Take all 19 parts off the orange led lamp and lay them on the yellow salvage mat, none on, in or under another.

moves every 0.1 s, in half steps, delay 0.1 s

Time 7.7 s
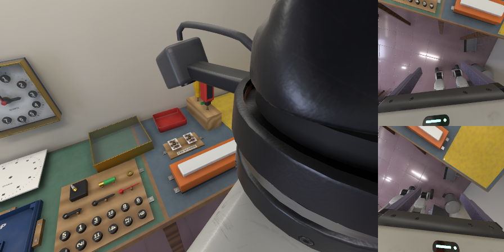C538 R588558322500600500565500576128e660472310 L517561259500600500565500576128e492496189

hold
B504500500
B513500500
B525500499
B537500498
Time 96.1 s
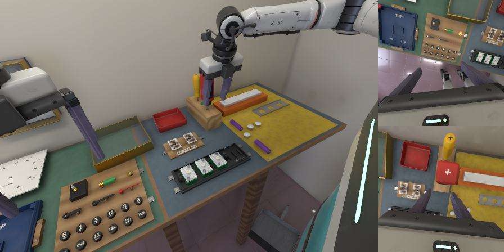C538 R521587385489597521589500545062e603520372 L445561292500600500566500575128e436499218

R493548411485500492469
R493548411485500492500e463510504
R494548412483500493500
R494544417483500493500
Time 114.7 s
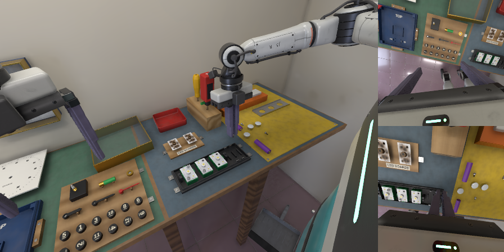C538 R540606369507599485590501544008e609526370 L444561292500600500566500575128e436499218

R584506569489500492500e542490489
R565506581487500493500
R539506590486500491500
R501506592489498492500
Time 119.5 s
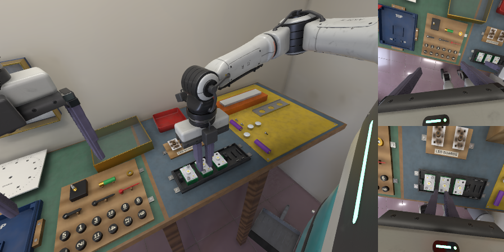C538 R508606331500600500589500545020e571528370 L444561292500600500566500575128e436499218

hold
R500514500
R500526500
R500530500
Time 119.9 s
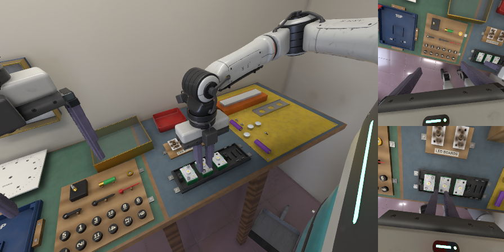C538 R508609331500600500589500545020e571530370 L444561292500600500566500575128e436499218

R499526503
R500516500
R500506500
hold
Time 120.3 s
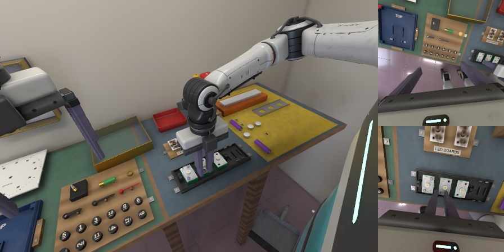C538 R508612331500600500589500545020e571531370 L444561292500600500566500575128e436499218

R500500500500502500480
hold
hold
hold
R500500500
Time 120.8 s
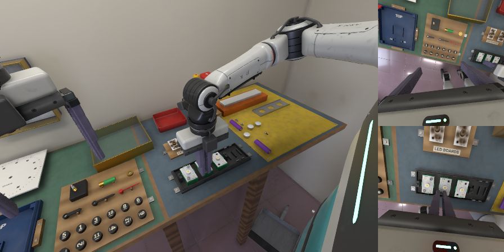C538 R508612331500600500590500544008e571531370 L444561292500600500566500575128e436499218

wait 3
R500484500
R504468503
R524462510
R548468518497500499500
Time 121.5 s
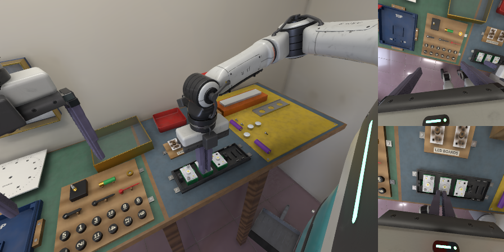C538 R510607332500600500590500544008e574529371 L444561292500600500566500575128e436499218

R573482527491500496500
R592498533484500491500
R601506537484500491500
R604506538485498492500
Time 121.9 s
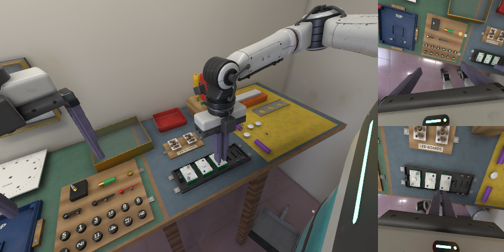C538 R529605339504599490590501544008e595527372 L444561292500600500566500575128e436499218

R604506538486498491500
R603506541486500491500
R605506540486500491500
R604506538486500491500
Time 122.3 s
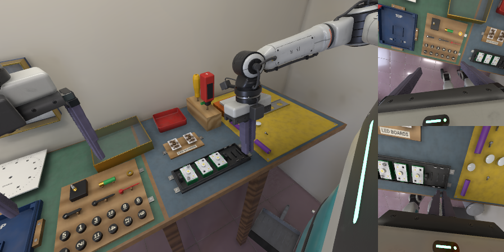C538 R549606347508598481589501545008e619525367 L444561292500600500566500575128e436499218

R599506538486500491500
R591506535486500491500
R568504525492500493500
R542502516495500496500
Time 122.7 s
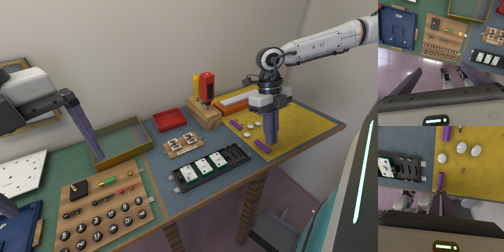C538 R571608355514594470590501544008e633523360 L445561292500600500566500575128e436499218

R518500509
hold
R500500500
hold
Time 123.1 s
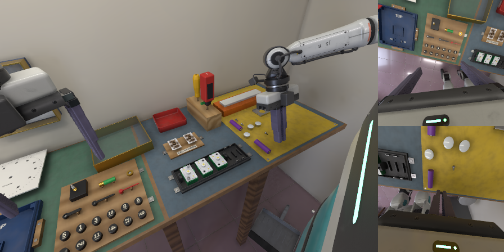C538 R574608356515594469590500544008e634523360 L444561292500600500566500575128e436499218

R500502500
R500514500
R500528500
R500534500
R500532500500500500512
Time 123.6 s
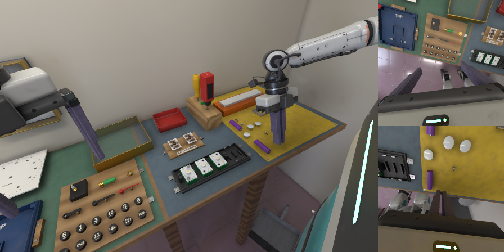C538 R574612356515594469590500544008e633524360 L444561292500600500566500575128e436499218

R500520500
hold
hold
hold
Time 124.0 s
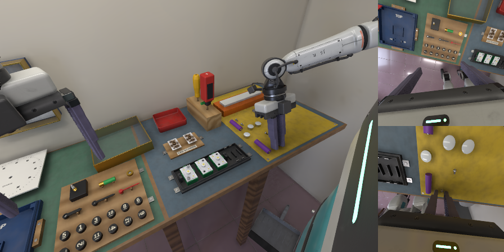C538 R574615356515594469590500544020e632524361 L444561292500600500566500575128e436499218

hold
hold
hold
hold
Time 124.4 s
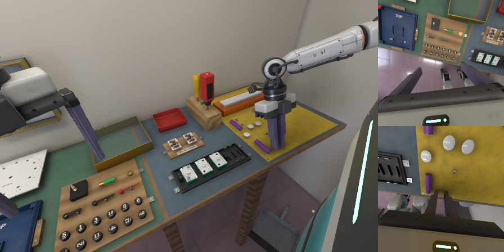C538 R574615356515594469590500544020e632524361 L444561292500600500566500575128e436499218

R500488500
R496476500
R477460494
R452452487502498499500e472494519
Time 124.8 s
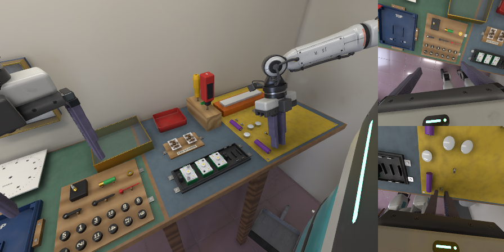C538 R572610355515594469590500544020e632524361 L445561292500600500566500575128e436499218

R424468481508498502500
R403488479513500507500
R395498477514500509500
R392500476513500507500
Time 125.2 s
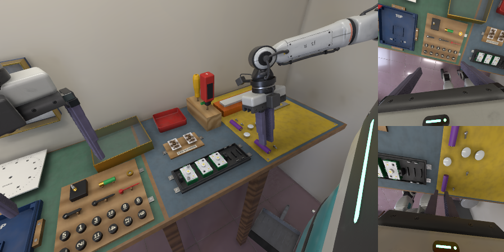C538 R555606352512596476589500545020e618525368 L444561292500600500566500575128e436499218

R394502475513500507500e403508526
R394502475511500508500e399504519
R394500475511502508500
R393500477513502507500
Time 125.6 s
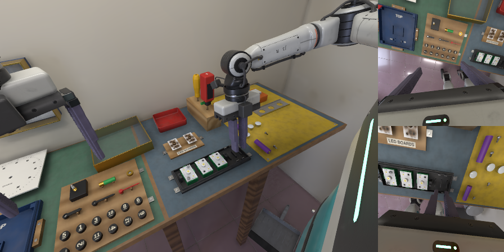C538 R528606345507599486590499545020e595526372 L444561292500600500566500575128e436499218

R393500477513500507500
R395502477511500508500
R399500476511500508500
R407500479511500508500
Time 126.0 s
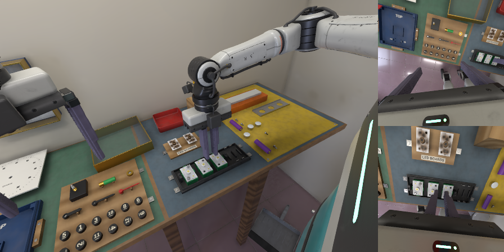C538 R508606341503600494590499544020e572528370 L444561292500600500566500575128e436499218

R431500485508500507500
R456500489505500504500
R480500497
hold
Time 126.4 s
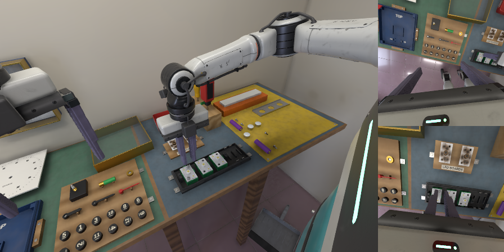C538 R494606338500600500590500544020e563528367 L444561292500600500566500575128e436499218

R500500500
hold
R500502500
R500512500
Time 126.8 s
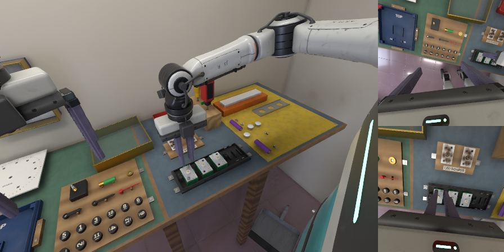C538 R494606338500600500590500544020e563528367 L444561292500600500566500575128e436499218

R501524502
R500530500
R500528500
R500516500
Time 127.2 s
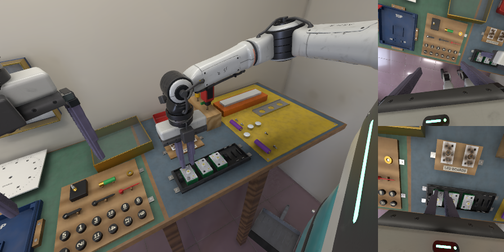C538 R494612338500600500590500544020e562531367 L444561292500600500566500575128e436499218

hold
hold
R500500500500500500480
hold
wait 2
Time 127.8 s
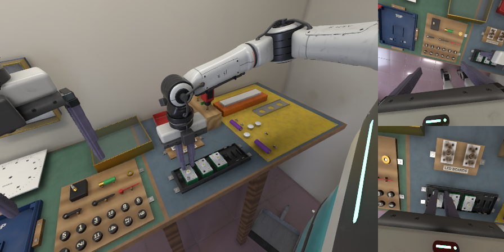C538 R494612338500600500590500544009e562531367 L444561292500600500566500575128e436499218

hold
hold
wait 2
R500484500
R503468501
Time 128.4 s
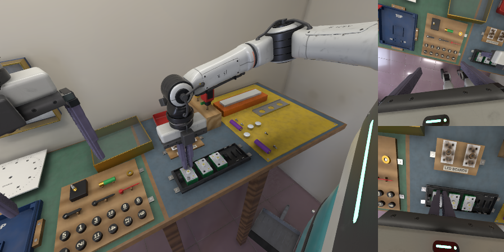C538 R494610338500600500590500544008e563531367 L444561292500600500566500575128e436499218

R521464509
R543468518e543474518
R569482527494500497500
R588496533486500491500
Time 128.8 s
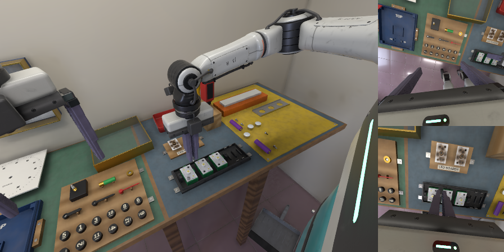C538 R503605342500600498590500545008e572526370 L444561292500600500566500575128e436499218

R594504536484500491500
R595506538486500491500
R598508539487500493500
R599508538487500493500
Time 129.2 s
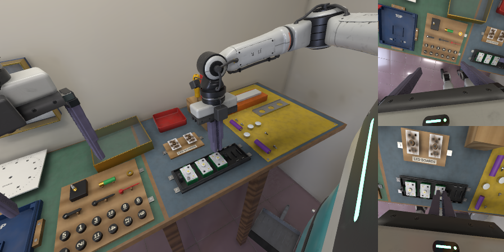C538 R527606351506599486590501544008e593527373 L444561292500600500566500575128e436499218

R598506539487500493500
R598506539489498492500
R598506539489498492500
R595506538489500492500
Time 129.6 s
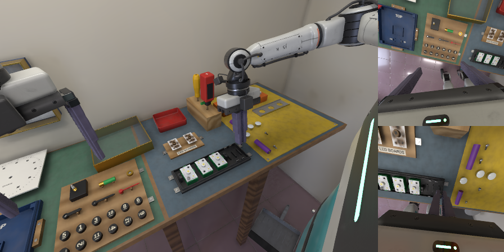C538 R546607358510597478589501545008e612526369 L444561292500600500566500575128e436499218

R592506537489500492500
R583506533489500492500
R561502525493500495500
R538502516496500497500
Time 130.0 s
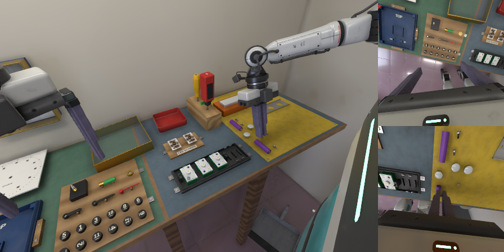C538 R564608365514594470589501545008e624525365 L445561292500600500566500575128e436499218

R518502509
R505500502499500498500
hold
hold
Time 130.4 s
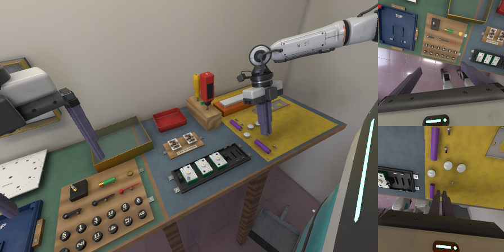C538 R566608366515594469589500545008e625524365 L444561292500600500566500575128e436499218

R500514500
R500530500
R498534501
R498530501500500500512
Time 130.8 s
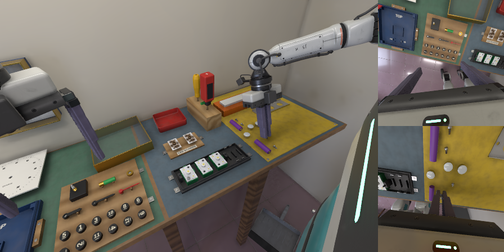C538 R566613366516594469589500545008e623526365 L444561292500600500566500575128e436499218

R499520498
hold
hold
hold
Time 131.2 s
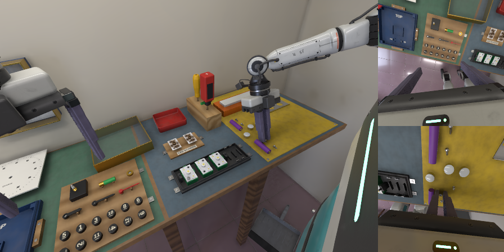C538 R566616366516594469589500545020e623526366 L444561292500600500566500575128e436499218

hold
hold
hold
hold
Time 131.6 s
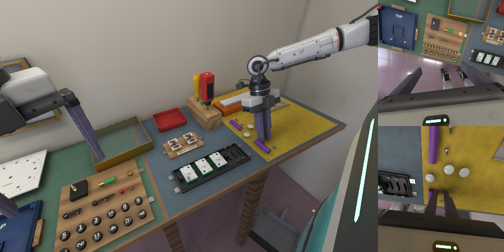C538 R566616366516594469589500545020e623526366 L444561292500600500566500575128e436499218

R500498500
R500486500
R496472497
R480458488501500502500
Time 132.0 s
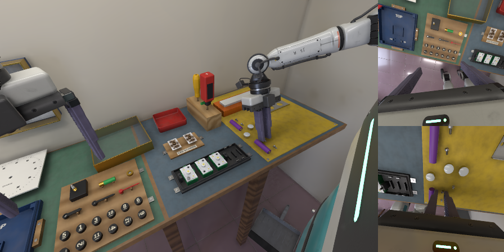C538 R566613366516594469589500545020e623526365 L444561292500600500566500575128e436499218

R457450475503500501500e482488509
R434466460508500502500e465490516
R415488450513500507500
R407500445513500507500
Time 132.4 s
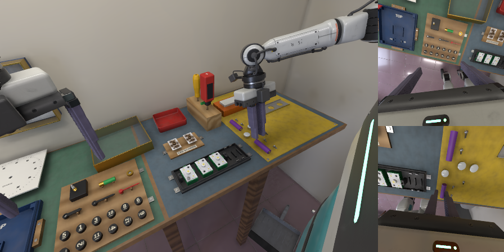C538 R549606356512596476589500545020e616524368 L444561292500600500566500575128e436499218

R406500446513500507500
R405500444513500507500
R405502444511500508500
R406502446511500508500e404504508
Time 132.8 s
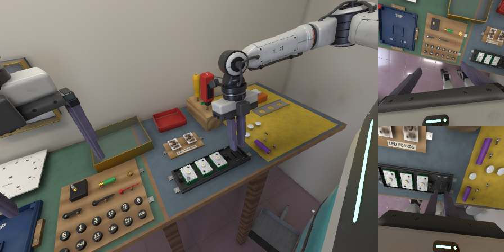C538 R531606346508598485589499545020e598527372 L444561292500600500566500575128e436499218

R406500446511500508500
R406500446511500508500
R407500445511500508500
R411500448513500507500
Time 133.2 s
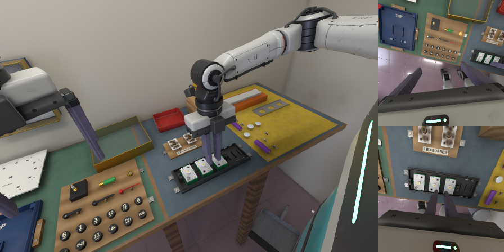C538 R508606332503600495589500545020e574528371 L444561292500600500566500575128e436499218

R417500451510500506500
R438500465507500505500
R461500478505500504500
R484500491
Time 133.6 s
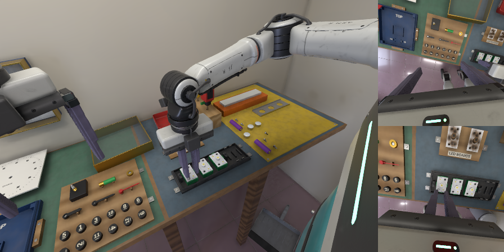C538 R496606325501600500589499545020e559529366 L444561292500600500566500575128e436499218

R496500497
hold
R500500500
R500502500
R500514500
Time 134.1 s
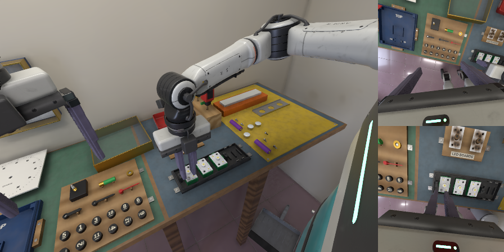C538 R495606325500600500589500545020e558529365 L444561292500600500566500575128e436499218

R501526502
R500528500
R500526500
R500516500
